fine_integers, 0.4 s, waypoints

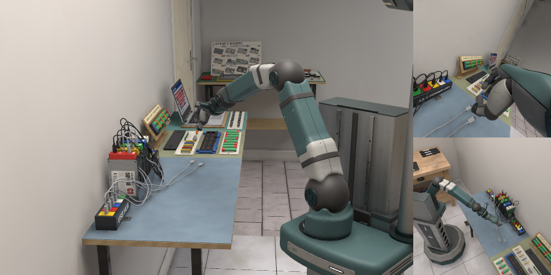R -70 -694 182, 16 -44 -88, -53 -79 30, 10, tips 18 29 106, 18 65 108, 7 43 74. Base. Camera 1084 701 681, -63 -72 -29, -75 66 -2
-6984,-69363,18216,26174,-7083,3924,1005,1775,2914,10611,1772,6489,10803,665,4349,7409,0,0,0

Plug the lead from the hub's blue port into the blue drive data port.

-9767,-71574,13105,29126,-3627,-235,1020,1770,2893,10613,1772,6496,10798,662,4345,7415,1,0,-1
